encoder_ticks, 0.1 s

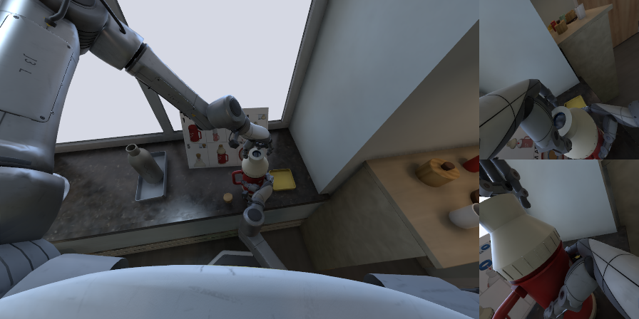R joints -11 0 -41 91 -76 -52 157, 515 -44 99, 81 39 -44, 43 -90 0, 94, tips 9 -6 134, 26 106 136, 7 104 136, -10 103 132. L joints 105 36 -130 109 -8 -4 112, 520 -43 260, -1 0 -100, -28 96 1, 47, tips 12 -7 134, 16 -94 136, 7 -47 80, -11 -44 71. Torso joints 656. Base. Head 3 54. Camera 127 5 770, 58 3 -81, 5 -100 0
1925,2049,1583,3080,1182,1454,3836,94,9,-6,134,26,106,136,7,104,136,-10,103,132,3240,2457,567,3284,1952,2001,3317,47,12,-7,134,16,-94,136,7,-47,80,-11,-44,71,656,0,0,2048,2083,2663

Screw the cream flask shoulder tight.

1926,2049,1583,3078,1180,1454,3838,80,-6,34,132,26,94,138,6,87,135,-10,98,133,3293,2412,521,3392,2102,1735,3462,47,12,-7,134,16,-94,136,7,-47,80,-11,-44,71,657,0,0,2048,2083,2663
